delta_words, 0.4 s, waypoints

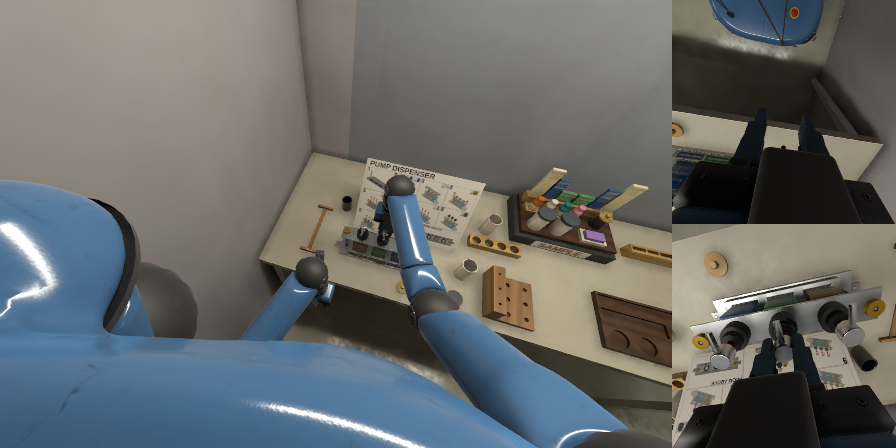R 169 757 442, 0 100 1, -95 0 32, 23. L -54 787 218, 0 100 0, -95 0 30, 40. Base. Head 18 58. Camera 1752, 0 85 53, 100 0 0

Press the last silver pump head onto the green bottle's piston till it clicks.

R down 19 near 3 tipaway 0 close 9 L away 1 tipaway 0 B500500500 E499500
